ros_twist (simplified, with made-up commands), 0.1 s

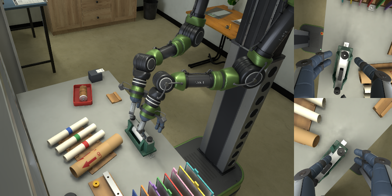R 552 -76 134, 3 -13 -99, -70 -71 7, 56, tips 0 -37 145, 12 36 147, -12 35 147. L 554 78 133, -8 9 -99, 99 9 -8, 56, tips 0 37 146, 12 -35 147, -12 -37 147. Base. Camera 1002 669 921, -44 -64 -63, -85 53 7

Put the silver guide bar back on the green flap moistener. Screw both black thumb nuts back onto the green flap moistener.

right_twist: {linear: {x: -0.154, y: -0.076, z: 0.104}, angular: {x: 0.00, y: 0.00, z: 0.00}}
right_gripper: {position: 0.060}
right_thumb: {thumb_x: 0.000, thumb_y: 0.000, thumb_z: 0.000}
right_index: {index_x: 0.000, index_y: 0.000, index_z: 0.000}
right_middle: {middle_x: 0.000, middle_y: 0.000, middle_z: 0.000}
left_twist: {linear: {x: -0.156, y: 0.078, z: 0.095}, angular: {x: 0.00, y: 0.00, z: 0.00}}
left_gripper: {position: 0.060}
left_thumb: {thumb_x: 0.000, thumb_y: 0.000, thumb_z: 0.000}
left_index: {index_x: 0.000, index_y: 0.000, index_z: 0.000}
left_middle: {middle_x: 0.000, middle_y: 0.000, middle_z: 0.000}
cmd_vel: {linear: {x: 0.000, y: 0.000}, angular: {z: 0.00}}
